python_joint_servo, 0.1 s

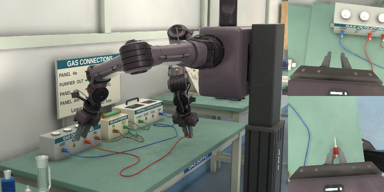R joints 101 -3 -133 118 -69 2 116, 277 -126 788, -1 -43 -90, -100 1 0, 14. L joints 96 77 -112 109 -51 -16 -64, 514 368 865, 43 -1 -90, -1 -100 0, 31. Torso joints 701. Base. Camera -528 1592 1307, 51 -84 -17, -85 -52 0
right.servo_j([1.756, -0.058, -2.316, 2.065, -1.207, 0.028, 2.028])
right.gripper.move(0.014)
left.servo_j([1.677, 1.352, -1.956, 1.901, -0.892, -0.281, -1.116])
left.gripper.move(0.031)
torso.move(0.701)
base.move(0.000, 0.000, 0.000)

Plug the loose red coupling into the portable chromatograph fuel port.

right.servo_j([1.869, 0.033, -2.370, 2.152, -1.177, -0.035, 1.804])
right.gripper.move(0.000)
left.servo_j([1.678, 1.350, -1.955, 1.901, -0.895, -0.281, -1.114])
